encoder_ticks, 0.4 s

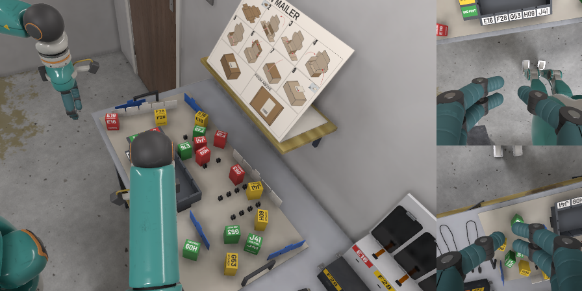R joints 107 34 -53 85 99 -112 -12, 438 -9 343, 0 0 -100, 0 100 0, 8, tips 0 -14 143, 12 11 145, -12 11 145. L joints 18 133 19 113 -41 94 -55, 298 321 401, 0 0 -100, 0 -100 0, 16, tips 0 19 145, 12 -14 146, -12 -14 146. Torso joints 473. Base. Camera 392 -344 990, 29 59 -76, 94 -33 10
3268,2433,1442,3016,3176,768,1910,8,0,-14,143,12,11,145,-12,11,145,2250,3557,2269,3330,1577,3112,1418,16,0,19,145,12,-14,146,-12,-14,146,473,0,0,2048

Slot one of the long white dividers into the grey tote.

3268,2432,1451,3019,3170,760,1913,15,0,-17,145,12,16,147,-12,16,147,2259,3555,2269,3330,1577,3116,1421,16,0,17,145,12,-16,147,-12,-16,147,471,0,0,2048
